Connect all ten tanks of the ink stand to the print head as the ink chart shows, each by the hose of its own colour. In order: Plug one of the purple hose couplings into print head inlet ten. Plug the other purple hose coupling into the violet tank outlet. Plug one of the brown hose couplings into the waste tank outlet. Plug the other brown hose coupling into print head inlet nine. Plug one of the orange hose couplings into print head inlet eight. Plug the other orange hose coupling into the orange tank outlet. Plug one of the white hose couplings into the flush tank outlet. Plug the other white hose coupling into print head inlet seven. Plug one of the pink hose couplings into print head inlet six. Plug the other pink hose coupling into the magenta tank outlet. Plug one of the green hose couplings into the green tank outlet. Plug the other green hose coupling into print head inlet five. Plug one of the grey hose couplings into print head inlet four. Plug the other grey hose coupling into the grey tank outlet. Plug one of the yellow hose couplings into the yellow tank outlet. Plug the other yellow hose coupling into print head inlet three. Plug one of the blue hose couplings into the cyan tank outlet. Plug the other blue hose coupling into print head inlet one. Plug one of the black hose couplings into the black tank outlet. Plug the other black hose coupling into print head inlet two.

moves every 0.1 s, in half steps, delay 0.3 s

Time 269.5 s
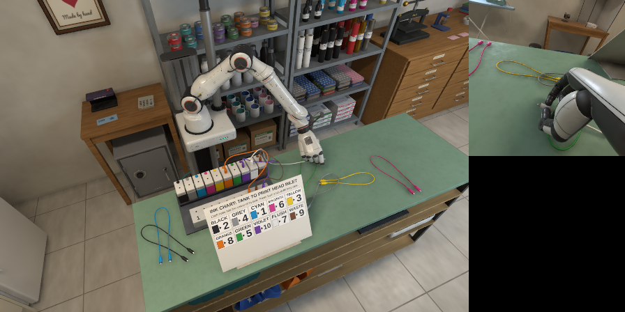C547 R599773492539592501504499400000t525553654i526579656m509564589r486560579l469559572e498640535

R496374500505512491500
R493374500508522486500
R489374498510528483500
R474380489515534483500
R455390477519540484500
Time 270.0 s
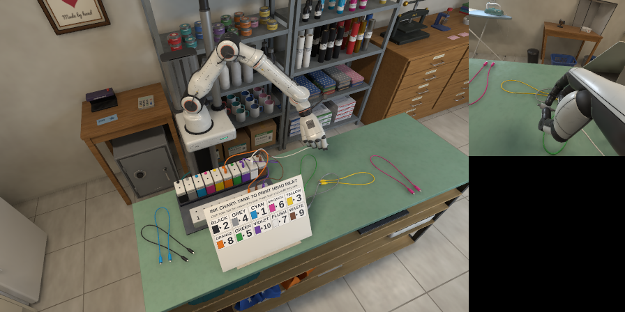C547 R599744492543590500499501400000t525553654i526579656m509564589r486560579l469559572e484627537

R435416465523544488500
R421444457525546494500
R416470454527548498500
R416488454529546502500
R419496453529546502500
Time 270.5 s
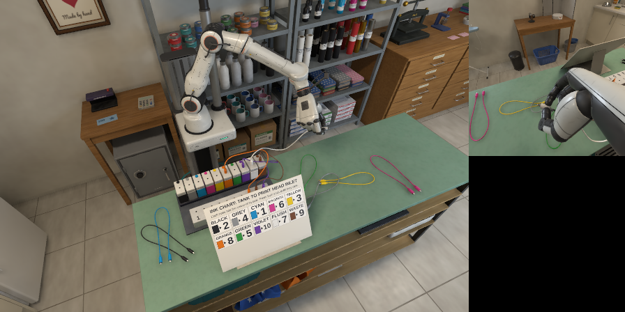C547 R591714488556583496467518407000t525553654i526579656m509564589r486560579l469559572e467617538

R423498453529546502500
R424498456531546503500
R424498459532544501500
R427498458531544500500
R429500459531544500500
